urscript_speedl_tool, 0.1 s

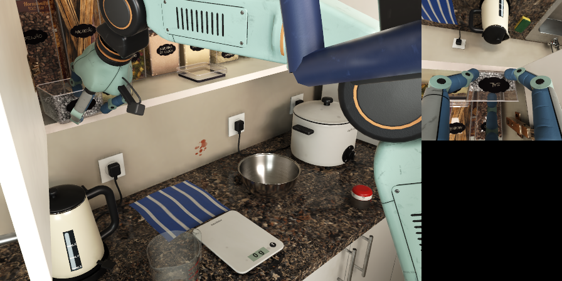R -233 232 655, -51 74 44, -84 -34 -42, 48, tips 0 -32 147, 28 16 147, -27 16 146. Camera 719, -1 43 90, 100 2 0

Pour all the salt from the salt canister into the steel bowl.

speedl(in_tool([0.000, 0.000, 0.000, 0.00, 0.00, 0.00]), a=5)
rq_move(166)
set_thumb([0.000, 0.000, 0.000])
set_index([0.000, 0.000, 0.000])
set_middle([0.016, -0.010, 0.005])
